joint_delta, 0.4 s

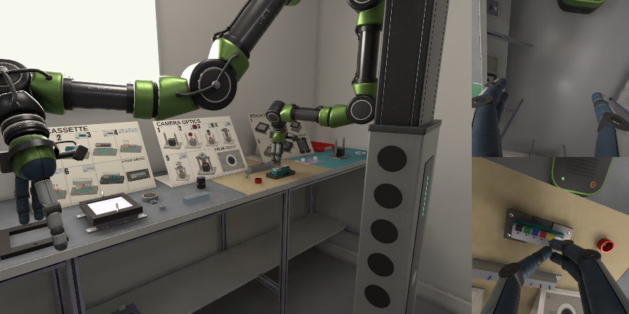R joints -7 -8 102 -36 -86 -96, 433 -233 75, 4 6 -100, -25 97 5, 0, tips 0 -6 145, 12 7 146, -12 5 146. L joints 65 32 64 -38 -110 -74, 253 741 165, 0 0 -100, -100 0 0, 126, tips 0 75 145, 12 -74 147, -12 -74 147. Torso joints 814. Base. Camera -284 863 379, 65 -73 -21, -75 -66 -1

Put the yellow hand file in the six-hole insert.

R501503473498520514500t500498500i500502500m500502500 B500500500
